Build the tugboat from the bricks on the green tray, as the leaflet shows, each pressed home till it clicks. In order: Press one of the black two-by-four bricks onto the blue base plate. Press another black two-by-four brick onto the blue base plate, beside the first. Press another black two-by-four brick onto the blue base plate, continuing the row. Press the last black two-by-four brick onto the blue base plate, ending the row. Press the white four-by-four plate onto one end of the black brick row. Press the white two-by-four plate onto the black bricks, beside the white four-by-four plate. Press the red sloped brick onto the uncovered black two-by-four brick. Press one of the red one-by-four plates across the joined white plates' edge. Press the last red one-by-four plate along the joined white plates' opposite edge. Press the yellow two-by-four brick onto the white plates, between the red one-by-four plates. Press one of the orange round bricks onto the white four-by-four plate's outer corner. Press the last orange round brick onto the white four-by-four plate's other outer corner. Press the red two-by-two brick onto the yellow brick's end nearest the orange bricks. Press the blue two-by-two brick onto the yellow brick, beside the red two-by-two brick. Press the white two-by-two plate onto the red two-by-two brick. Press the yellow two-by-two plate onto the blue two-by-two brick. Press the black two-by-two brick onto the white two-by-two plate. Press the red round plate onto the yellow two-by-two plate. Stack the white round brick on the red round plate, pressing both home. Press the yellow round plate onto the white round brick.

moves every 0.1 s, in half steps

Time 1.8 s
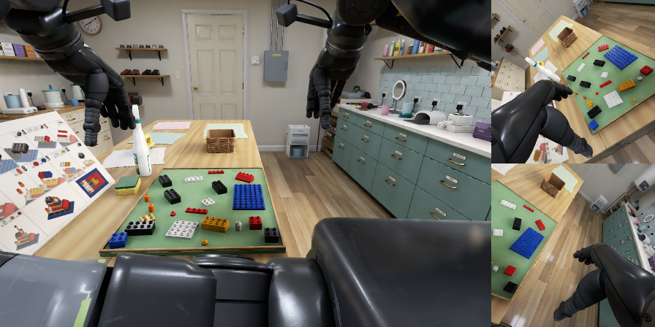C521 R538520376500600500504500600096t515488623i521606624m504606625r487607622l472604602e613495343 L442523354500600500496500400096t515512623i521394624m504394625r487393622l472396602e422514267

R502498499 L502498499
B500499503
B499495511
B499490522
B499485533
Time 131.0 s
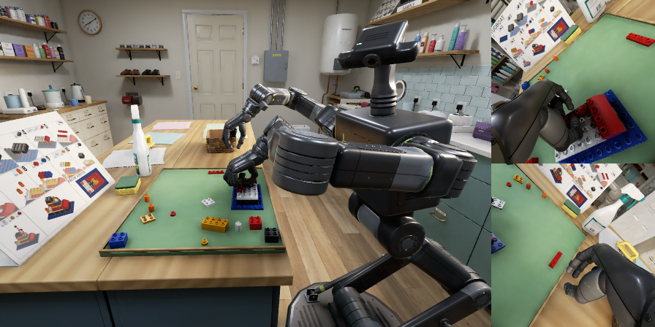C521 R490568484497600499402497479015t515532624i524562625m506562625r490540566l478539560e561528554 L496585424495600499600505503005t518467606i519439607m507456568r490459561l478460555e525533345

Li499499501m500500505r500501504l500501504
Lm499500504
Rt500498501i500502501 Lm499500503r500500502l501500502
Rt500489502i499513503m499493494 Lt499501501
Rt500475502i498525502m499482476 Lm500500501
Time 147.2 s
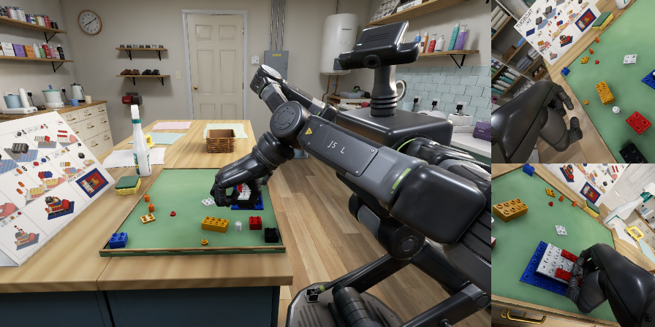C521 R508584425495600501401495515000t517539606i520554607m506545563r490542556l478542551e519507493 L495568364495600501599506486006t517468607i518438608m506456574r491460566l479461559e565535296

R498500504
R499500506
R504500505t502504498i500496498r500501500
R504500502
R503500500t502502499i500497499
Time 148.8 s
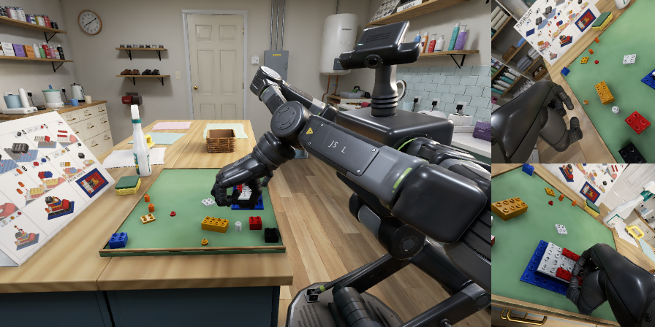C521 R508586426494600500401494515000t517538604i519554605m506545563r490543556l478542551e519508492 L495568365494600501599506486006t517468607i518438608m506456574r491460566l479461559e565535296

R503502500t500499500i500501500
R503498500t500498500i500502500
R500496500t500497502i500503501
R501494502t500496501i499503501
Rt500498500
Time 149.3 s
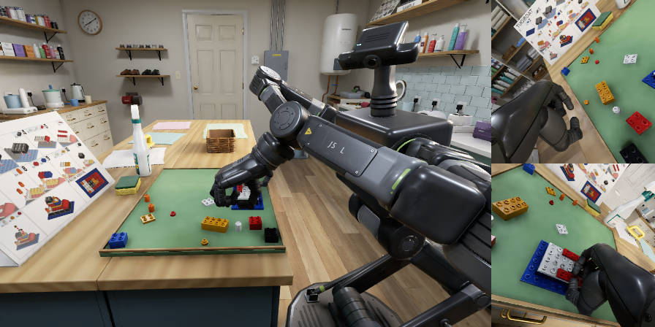C521 R508585425495600501401495515000t516535605i519557606m506545563r490543556l478541552e519508492 L494568364495600501599506486006t517468607i518438608m506456574r491460566l479461559e565535296

Rt500499500i499503500m500499502r500499502l501500501
R501498502t501499501i500503501m500499506r500497503l500500503
Rt501498501r500498506l501498505
Rt501498501i500502501m500500506r500500504l500499503
R501494504m500500505r500500503l501498503 L500496503499496498500t500504500i499496499
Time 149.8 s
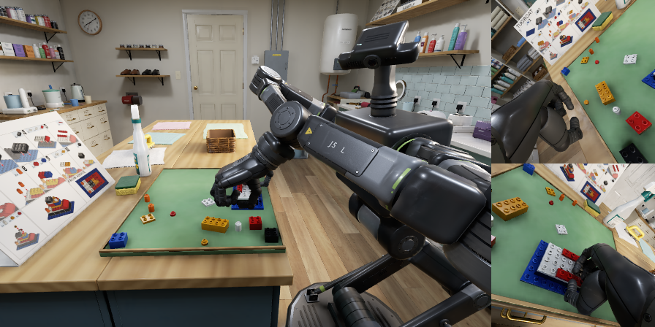C521 R508585426495600501401495515004t517533605i519561607m506543570r490540562l478540556e519507492 L495568364494600501599506486006t517468607i518438608m506456574r491460566l479461559e565535296

R500484510t500499501m500500504r500500502l501499503 L499490506500492500500
R496472524500496500500r500500502 L496488511500484500500
R492464540500494500500m500500502r500500502 L494492515500474500500i500499500
R484462562500490500500m500500501r500500502l500500501e537488589 L491500520500460500500e457478533
R478462583500486500500 L488508526500450500500e445478543
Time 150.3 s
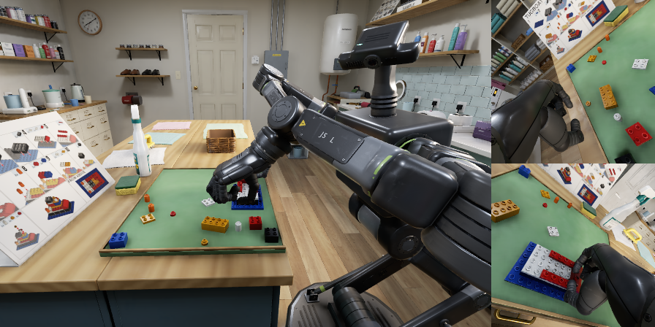C521 R506579432495600501401495511005t517532606i518562607m506543574r490540565l479539559e523505504 L493567366495600500600505504012t517472607i518434607m506456574r491460566l479461559e560532300

R472460601500482500500r500500501 L484514531500442500500e434478555
R468462615500480500500 L481518534499436498500e424482568
R467466623500480500500 L481522534499432498500e423482579
R468470625500478500500 L481524534499430498500e430474584
R469474619500480500500 L483526532500430500500e440458591
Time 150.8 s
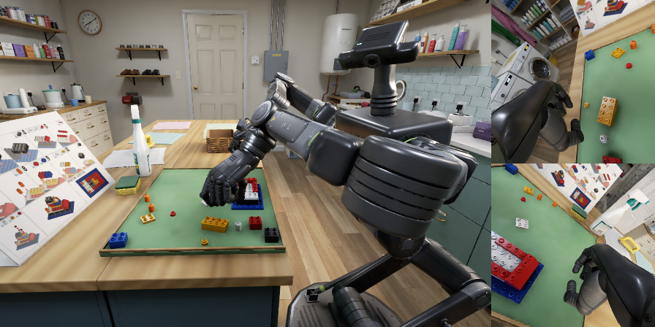C521 R497570460495600500400495494005t517532606i518562607m506543574r490540566l478539559e543515539 L488572374497600498583504555012t517472607i518434607m506456574r491460566l479461559e542527316

R471478609500480500500 L481526531500430500500e450448596
R474484594501484502500 L482528528500434500500
R478490578501486502500 L483528527500438500500
R485498557501490502500 L487530521500446500500
R491500536500492500500 L487524516500456500500
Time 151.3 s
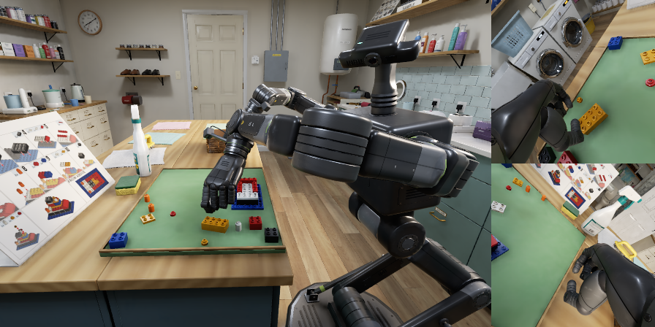C521 R491568482495600499402495481005t517532606i518562607m506543574r490540566l478539559e560529554 L484579381499600496542504591012t517472607i518434607m506456574r491460566l479461559e531523336

R495502519e514514507 L492520512500468500500e501432567
Re505510503 L496516508500478500500e507420559
L498504501500486503500e508448540
hold
R502496496
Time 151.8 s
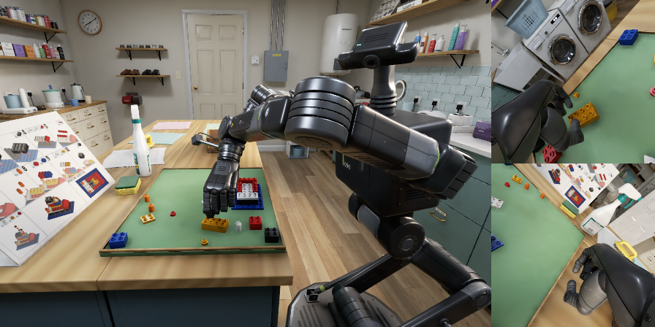C521 R490568485495600499402495479005t517532606i518562607m506543574r490540566l478539559e562532555 L482583383499600496525505597012t517472607i518434607m506456574r491460566l479461559e530514347

hold
hold
L503498500
hold
hold
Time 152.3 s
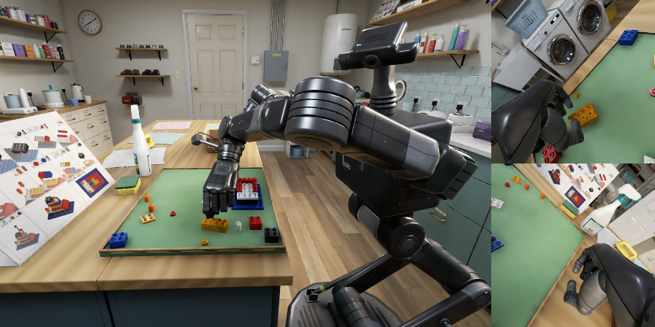C521 R490568485495600499402495479005t517532606i518562607m506543574r490540566l478539559e562532555 L482583383499600496525504597012t517472607i518434607m506456574r491460566l479461559e530514347

R502496496
L502498496
R502496496
hold
hold
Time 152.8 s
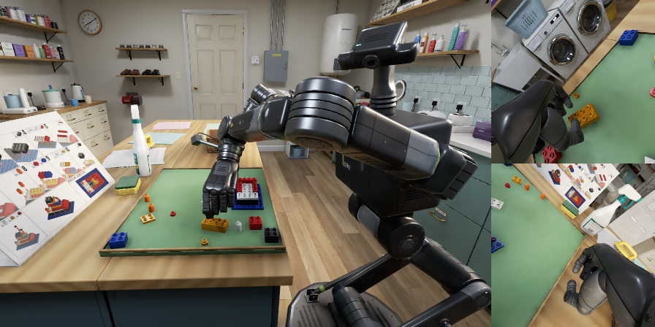C521 R490568485495600499402495479005t517532606i518562607m506543574r490540566l478539559e561531555 L482583383499600496525504597012t517472607i518434607m506456574r491460566l479461559e530514346

L503512497
L503524497
L503530497
L503526497
L504520499
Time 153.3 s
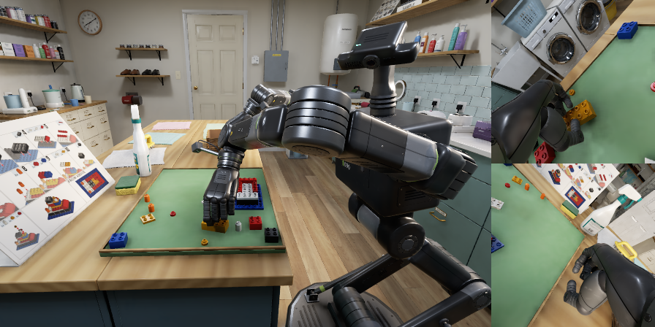C521 R490568485495600499402495479005t517532606i518562607m506543574r490540566l478539559e561531555 L482589383499600496525504597012t517472607i518434607m506456574r491460566l479461559e529517346

L503512497
L502506499
hold
hold
Lt500498501i500502501
Lt500496501i500504501
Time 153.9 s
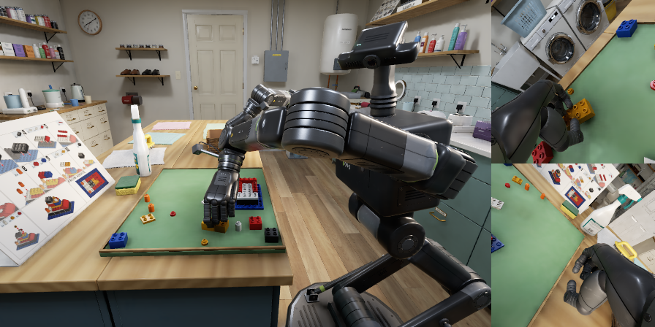C521 R490568485495600499402495479005t517532606i518562607m506543574r490540566l478539559e561531554 L482590383499600496525504597010t517471606i518435608m506456574r491460566l479461559e529518346

Li500505501
Lt501497500i500501500
Lt501500499i501502499
Lt501497498i501505497m500500498r499500498l500500499
Lt501494497i501508496m500500497r500500497l500500497
Lt501493498i501508497m500500497r500500497
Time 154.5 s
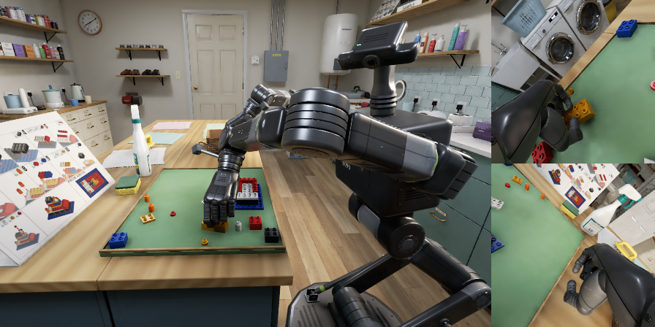C521 R490568485495600499402495479005t517532606i518562607m506543574r490540566l478539559e561531554 L482590383499600496525504597007t517469605i518437607m506456572r490460565l479461558e529518346

Lt501493498i501509497m500500497r500500497l501500497
Lm500500497r500500497
Lm500500497r500500497l501499498
Lm500500497r500500497l500500498
hold
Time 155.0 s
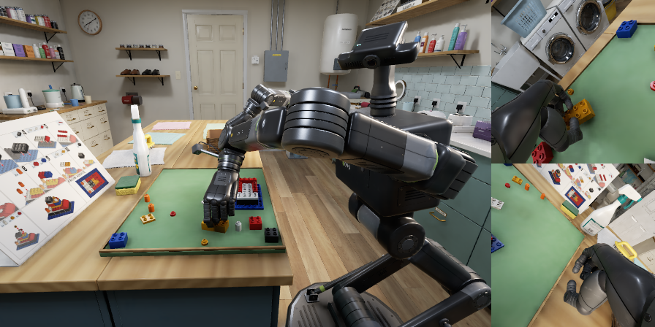C521 R490568485495600499402495479005t517532606i518562607m506543574r490540566l478539559e561531555 L482590383499600496525504597007t517469606i518437608m506456567r491460560l479460554e529518346

Lm500500497r500499497l500500498
L506496501
L507484502500504500500
L510472512500512500500m500499498r499499499l500499499
L516462523500524500500t501495497i501506497r499499499
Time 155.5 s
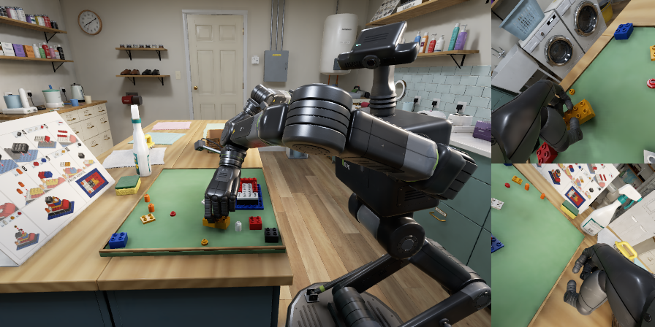C521 R490568485495600499402495479005t517532606i518562607m506543574r490540566l478539559e561531555 L483587384499600496530504595007t517469606i518438608m506456563r490459557l479460552e529517346

L522460536500534500500t501497498i501503498l500499499
L528464547500544500500r500499499l500499500e514468501
L532466554500552500500m500500501r500499500e514468504
L535468562500560500500e514470501
L536470566500564500500
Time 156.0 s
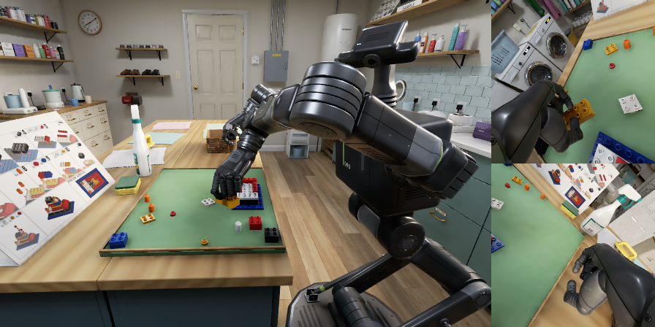C521 R490568485495600499402495479005t517532606i518562607m506543574r490540566l478539559e562531555 L490579398497600496567505574008t517469606i518437608m506455564r490458557l478459552e533509347

L536476566500564500500
L538480565502564499500
L538484565502564499500
L537486563503560500500i500504498e504494499
L534492557501556502500e504492499
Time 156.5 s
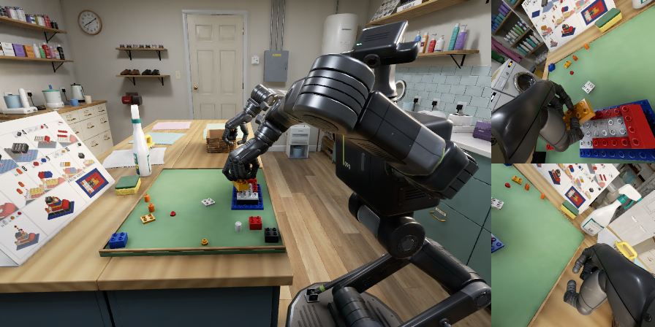C521 R490568485495600499402495479005t517532606i518562607m506543574r490540566l478539559e561531554 L498575414496600498595504530008t518469606i518437608m506455564r490458557l478459552e534507346

L531498550500550500500
L523502541500540500500
L519510529502528499500
L511514517503518500500
L509514508503510500500
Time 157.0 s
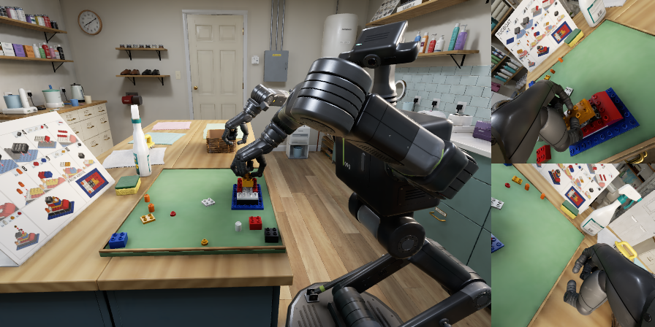C521 R490568485495600499402495479005t517532606i518562607m506543574r490540566l478539559e561531554 L502577423496600500600504502008t518469606i518437608m506455564r490458557l478459552e533508347

L504506502
hold
L500498497500500500500
hold
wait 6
L502502499500504500500
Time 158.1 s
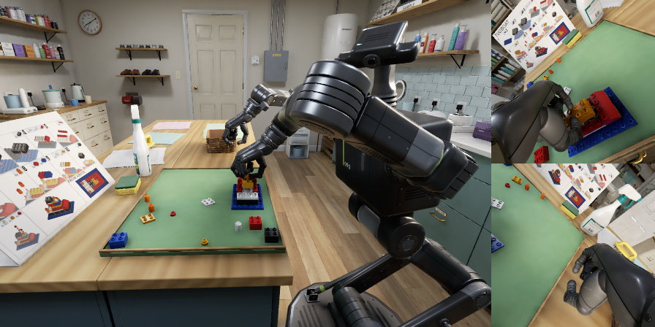C521 R490568485495600499402495479005t517532606i518562607m506543574r490540566l478539559e561531554 L502578423496600500600504501008t518469606i518437608m506455564r490458557l478459552e533509346

L503508500500508500500
L501514502
L500512500
L503508500
L507504499t499498498m500500501
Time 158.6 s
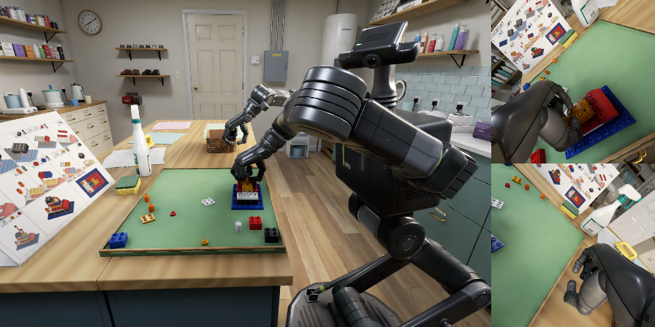C521 R490568485495600499402495479005t517532606i518562607m506543574r490540566l478539559e561531554 L502580424496600500600504498008t518469606i518437608m506455564r490458557l478459552e532511346

L503502500
L498500501
L501500502
L507498502
L503498503
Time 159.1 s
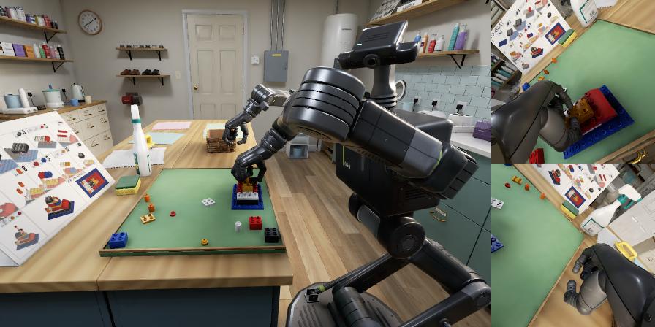C521 R490568485495600499402495479005t517532606i518562607m506543574r490540566l478539559e561531554 L503581424496600500600504498008t517469606i518437608m506455565r490458557l478459552e532511347

L497498503
L497500500
L503500495
L505504493
L503510495
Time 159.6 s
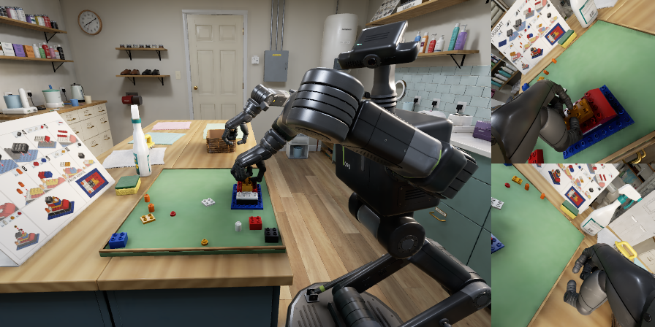C521 R490568485495600499402495479005t517532606i518562607m506543574r490540566l478539559e561531554 L502581424496600500600504497008t517469606i518437607m506455565r490458557l478459552e531511347

L502514496t499497499i501505498m500500499
L502518496t499496499i501506498
L502522496i501507498
L502528496t499495498i501508497m500500499r500499499l500500499e495506507
L502532496t501494498i501509497
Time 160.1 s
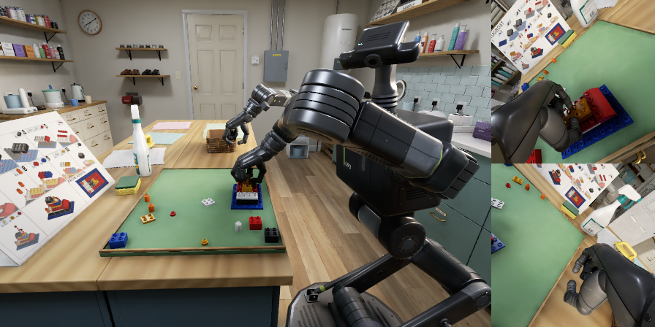C521 R490568485495600499402495479005t517532606i518562607m506543574r490540566l478539559e561531554 L502582424495600501600505498008t517468604i518436607m506455563r490457556l478458551e531512347

L502532496t501493498
hold
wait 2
L502520496t501497500i501505499
L502512496t500500501i500501500
L502504496t500501500i500499500
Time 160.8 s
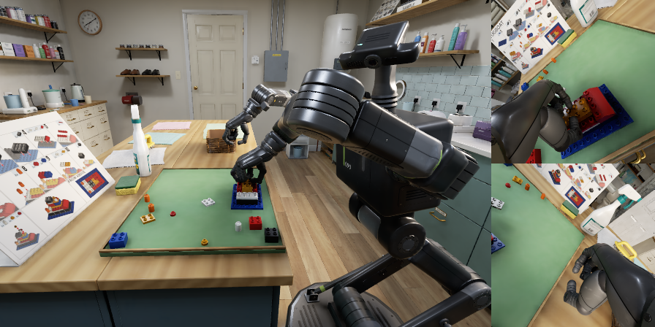C521 R490568485495600499402495479005t517532606i518562607m506543574r490540566l478539559e561531554 L503583424495600501600505498008t517468604i518435606m506455563r490457556l478459551e531512347

L502498496t500502500
L502496496
L499492496
L496486495
L488478495
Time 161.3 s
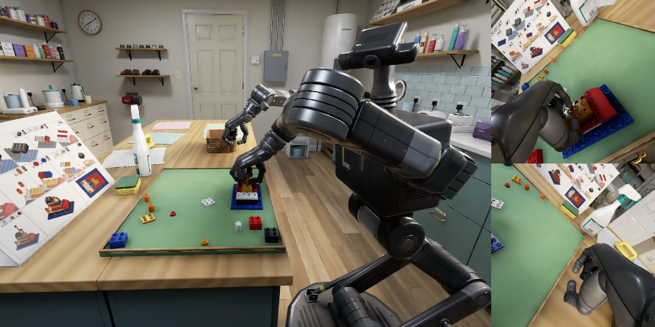C521 R490568485495600499402495479005t517532606i518562607m506543574r490540566l478539559e561531554 L502582424496600500600504498010t517470604i518435606m506455563r490457556l478459551e532511347

L470474489m500500501r500501501l500500501
L449474482500498500500t500501501i500500501m500501505r500502503l500501504
L427478475t500502502i500499501m500502507r500503504l501503504e503504485
L409484471500498500500m500501507r500501506l501501504e500508487
L394488466i500499501m500500506r500501505l500500503e497514490
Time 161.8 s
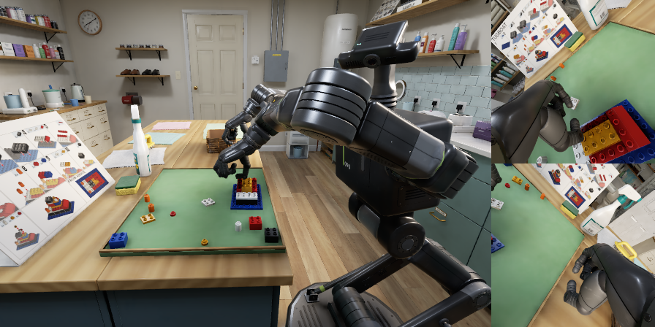C521 R490568485495600499402495479005t517532606i518562607m506543574r490540566l478539559e561531554 L488576420496600500600504499011t517472605i518434607m506457570r490460561l478461555e533511343

L386492462501496502500t500501501r500501503l500500503
L379496460r500500502
L379500460501496502500m500500501r500500502l501500502
L381504463e479534522
L383508462500496503500e477536532
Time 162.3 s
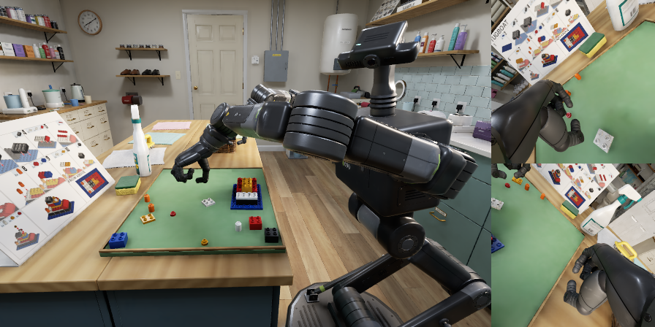C521 R490568485495600499402495479005t517532606i518562607m506543574r490540566l478539559e562531555 L458576410497600500600503501013t517473606i518433608m506457574r490460565l479461559e529519344

L391512466r500500501l500500501e475540539
L401518468e478540542
L421520474500498503500
L439520480
L461520488
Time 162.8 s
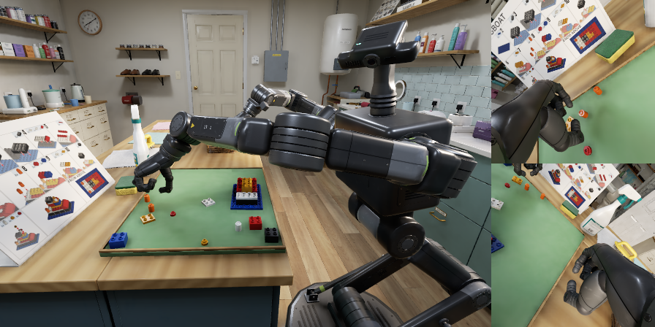C521 R490568485495600499402495479005t517532606i518562607m506543574r490540566l478539559e562531555 L435580402496600500600504503013t517473606i518433608m506457574r490460566l478461560e524528353

L478518492
hold
hold
L502498499
hold
hold
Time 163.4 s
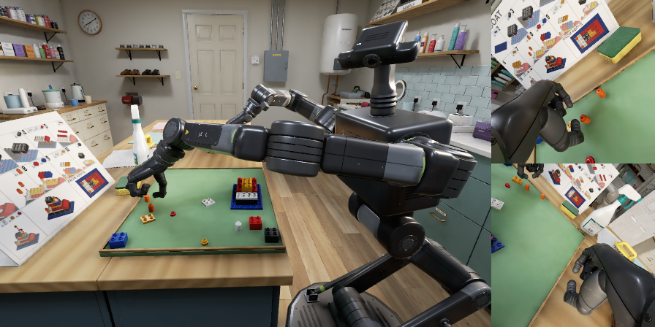C521 R490568485495600499402495479005t517532606i518562607m506543574r490540566l478539559e562531555 L432583402495600500600505503013t517473606i518433608m506457574r490460566l478461560e523531355

L503514500502498499500
L506528501
L506538501
L502532499
L502524499
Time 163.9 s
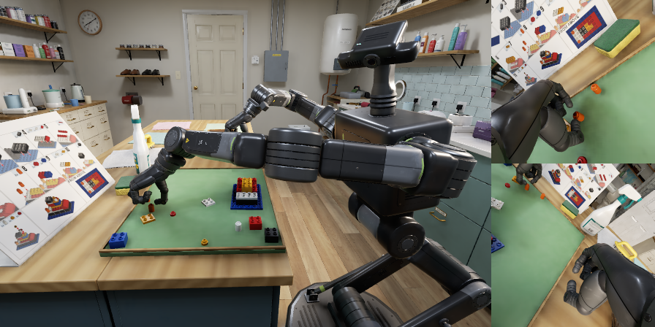C521 R490568485495600499402495479005t517532606i518562607m506543574r490540566l478539559e562531555 L432589402496600500600504504013t517473606i518433608m506457574r490460566l478461560e523534355

L502516499
L503508497
hold
hold
hold
L502496499t500497500i500503500
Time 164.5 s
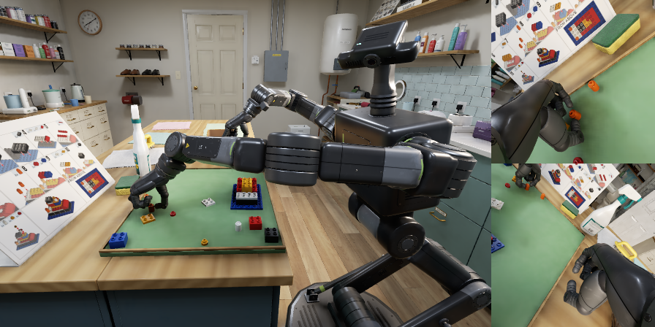C521 R490568485495600499402495479005t517532606i518562607m506543574r490540566l478539559e562531555 L432592402496600500600504504013t517473606i518433608m506457574r490460566l478461560e522535355

Lt500495500i500505500
L503494500i500505500
L504496499i500505500
Li500505500
L503500497t500498500i500505500
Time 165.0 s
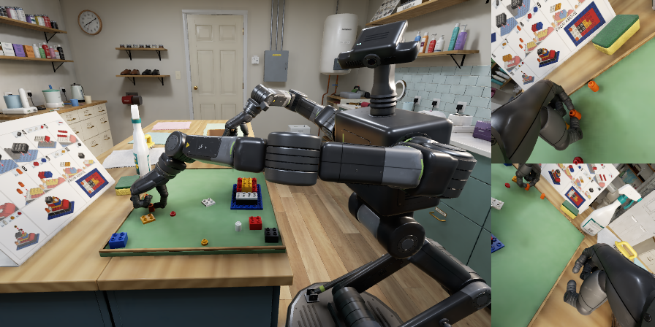C521 R490568485495600499402495479005t517532606i518562607m506543574r490540566l478539559e562531555 L433592402496600500600504504005t517468607i518440608m506457574r490460566l478461560e522535355

Lt500500499i500502499
L502502499t501495496i501505496m500500498r500500498l501500498
Lt502490494i502509494m500500497r500500497
Lm500500497r500500497l501500497
Lt501489495i502511495m500500497r500500497
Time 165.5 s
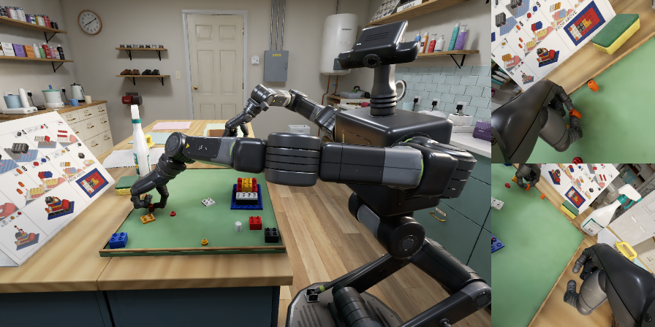C521 R490568485495600499402495479005t517532606i518562607m506543574r490540566l478539559e562531555 L432592402496600500600504504003t518467606i518441607m506457571r490460563l479461557e522535355

Lm500500497r500500497l500500498
Lm500500497r500500497l500500498
L506492498m500500497r500500497l500500498
L512484498
L524472501m500500497r500499497l500499498
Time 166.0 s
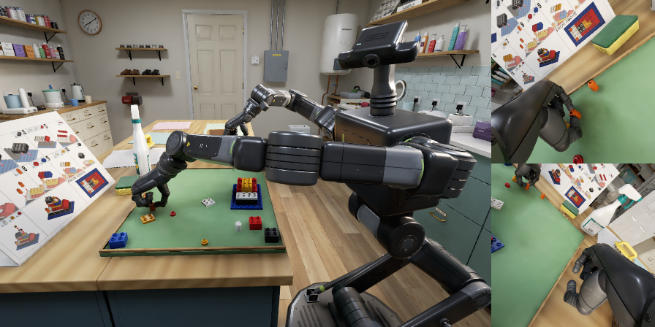C521 R490568485495600499402495479005t517532606i518562607m506543574r490540566l478539559e562531555 L434591402496600500600504504003t518467606i518441608m506457566r490460559l479460554e523535354

L544466503e513462471
L568464506500502500500
L589466507m500499498r499499499l500499498
L607470510500502500500
L624472512500502500500e530452449
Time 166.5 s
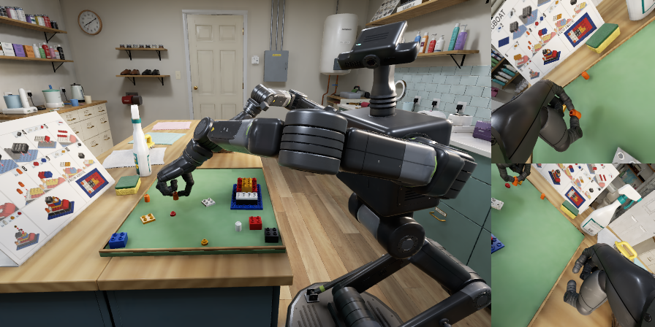C521 R490568485495600499402495479005t517532606i518562607m506543574r490540566l478539559e562531555 L453583405495600500600505503003t518467606i518441608m506456563r490459557l478459551e527525343

L631476514499504498500m500499499r500498499e530454455
L636480514e530456465
L631486514500502497500e527464470
L618490511500502497500e522472477
L601494510e515478490
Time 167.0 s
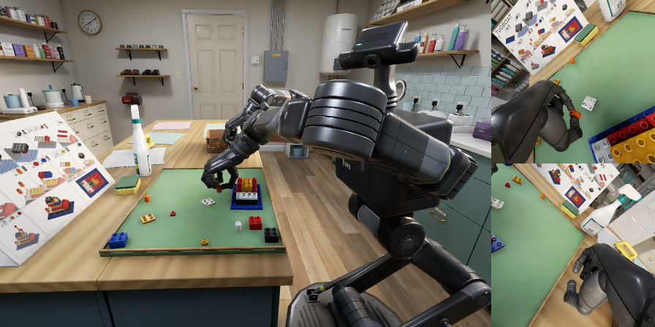C521 R490568485495600499402495479005t517532606i518562607m506543574r490540566l478539559e562531555 L484579409495600500600505501004t518467606i518441608m506455562r490457556l478459551e535515335

L584496508499502498500
L566500508
L544504506502502499500
L525506502
hold
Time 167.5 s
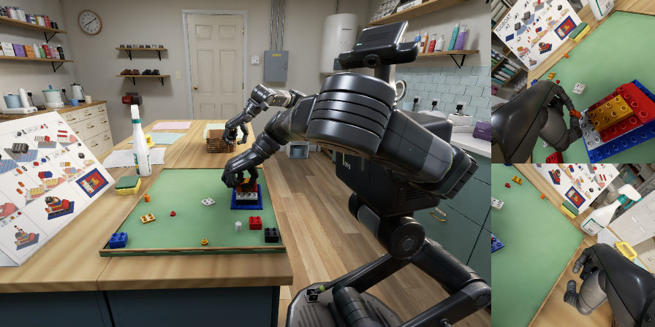C521 R490568485495600499402495479005t517532606i518562607m506543574r490540566l478539559e561531555 L496580410495600500600505499004t518467606i518441608m506455562r490457556l478459551e536513334

hold
hold
L500504497
L500510497
L499512498
L501510502
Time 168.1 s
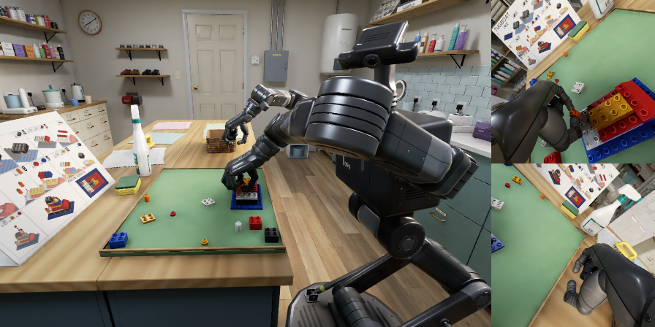C521 R490568485495600499402495479005t517532606i518562607m506543574r490540566l478539559e562531555 L495582410496600500600504499004t518467606i518441608m506455562r490457556l478459551e535514334

L504506502
L507502499
L503500497
L496500495
L499500496
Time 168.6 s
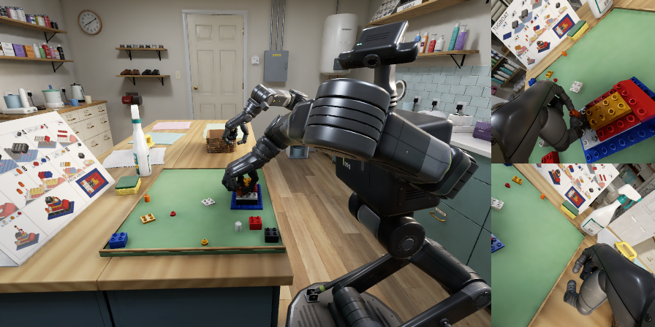C521 R490568485495600499402495479005t517532606i518562607m506543574r490540566l478539559e562531555 L496583411496600500600504499004t518467606i518441608m506455562r490457556l478459551e535514334

L505500493
L503500495
L498500494
L499500498
L503500500
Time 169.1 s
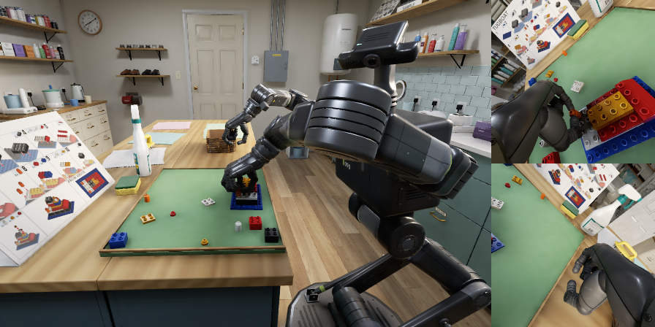C521 R490568485495600499402495479005t517532606i518562607m506543574r490540566l478539559e561531555 L495583410496600500600504499004t518467606i518441608m506455562r490457556l478459551e535515333

L504502502
L503506500
Le499496506
hold
hold
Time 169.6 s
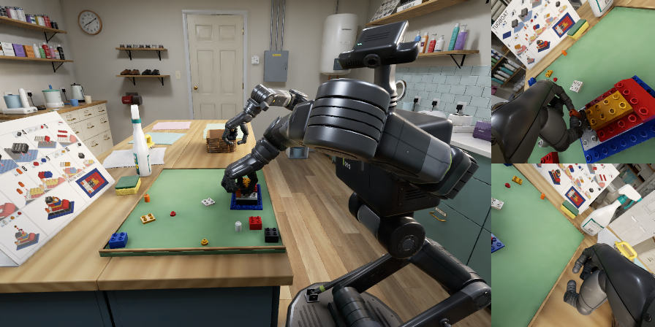C521 R490568485495600499402495479005t517532606i518562607m506543574r490540566l478539559e562531555 L495584410496600500600504500004t518467606i518441608m506455562r490457556l478459551e535514334

hold
L503504500
L503508500
L503510500
L503512500
L503512500
hold
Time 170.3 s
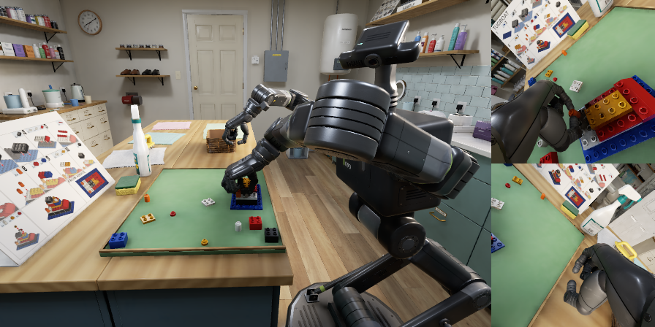C521 R490568485495600499402495479005t517532606i518562607m506543574r490540566l478539559e562531555 L495584410495600501600505500004t517466605i518441608m506455562r490457556l478459551e535515334

hold
R492494491t500496501i499504501 L503506500t500495498i501506497
R483490483 L503502500t500500501i500501500
R468490467500498500500t500497500i499503500 L503500500t500501500i500499500
R456496453 L503498500t501503501i500499500
